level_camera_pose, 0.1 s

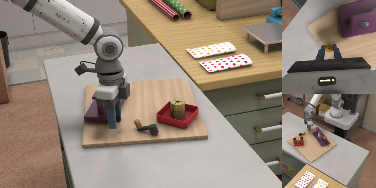R -98 654 1092, 1 100 0, 30 0 95, 27. Camera 708, -2 47 88, 100 4 0
R476663523501600500530500595027

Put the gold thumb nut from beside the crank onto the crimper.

R474653526501600500515500599024
